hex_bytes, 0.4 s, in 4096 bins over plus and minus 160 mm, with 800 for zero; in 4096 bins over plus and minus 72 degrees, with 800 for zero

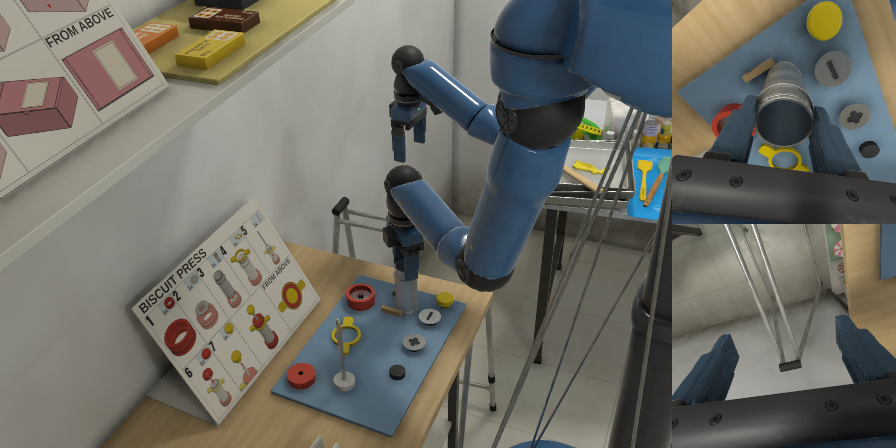R 112 896 1599, 0 100 0, -53 0 -85, 94. L 76 1036 1302, 0 100 0, 34 0 -94, 50. Base. Camera 1165, -4 57 82, 100 8 0

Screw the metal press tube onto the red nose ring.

8008008008008008000007F47F66FC7FF80179D8BF800800800
